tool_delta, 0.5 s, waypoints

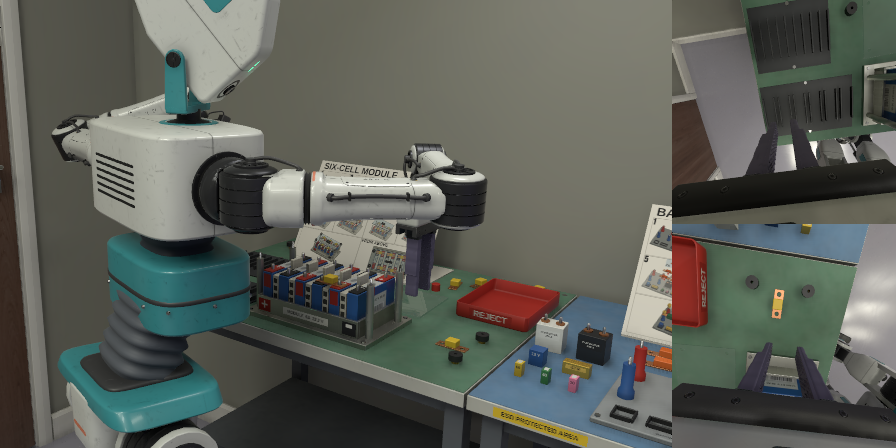R 177 458 1342, -1 100 0, -58 -1 -81, 40. L -333 371 1706, 0 100 0, 82 0 -57, 22. Base. Camera 1399, 1 24 97, 100 -3 0

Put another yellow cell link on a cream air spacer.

R573474564500501500500 L500500500 B500500500
